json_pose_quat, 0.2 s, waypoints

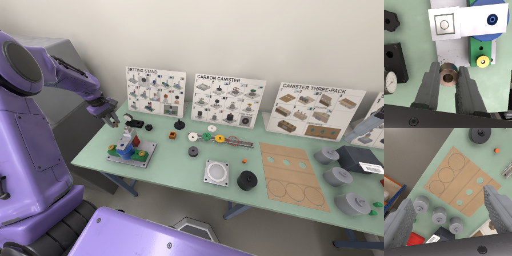R 352 -329 417, 0 0 -100, 64 77 0, 94. L 455 505 179, -1 -10 -99, -97 24 -1, 24. Base. Camera 126 20 648, 63 16 -76, 24 -97 0
{"right": {"position": [0.352, -0.329, 0.417], "rotation": [0.001, -0.342, -0.940, 0.001], "gripper": 0.094}, "left": {"position": [0.455, 0.505, 0.179], "rotation": [0.036, 0.616, -0.786, 0.036], "gripper": 0.024}, "base": [0.000, 0.000, 0.000]}

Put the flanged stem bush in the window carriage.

{"right": {"position": [0.352, -0.330, 0.417], "rotation": [0.002, -0.336, -0.942, 0.000]}, "left": {"position": [0.399, 0.460, 0.188], "rotation": [0.035, 0.616, -0.786, 0.027], "gripper": 0.015}}
